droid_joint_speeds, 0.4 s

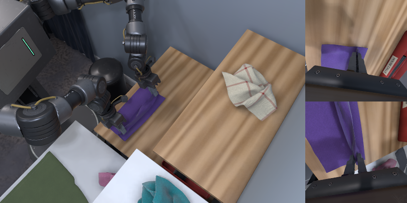R joints 101 -9 -116 92 -71 -12 -67, 539 14 831, 39 -8 -92, 90 -18 40, 10. L joints 96 38 -111 107 -59 -20 55, 584 242 831, 39 -8 -92, 90 -18 40, 3. Torso joints 660. Base. Camera 858 -269 1842, -23 41 -88, 90 44 -3

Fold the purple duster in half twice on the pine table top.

[-0.03, -0.04, -0.04, 0.05, -0.02, -0.12, 0.10, 0.93, -0.06, 0.04, -0.01, 0.08, 0.07, -0.16, -0.01, 0.97, 0.000, 0.000, 0.000, 0.000]
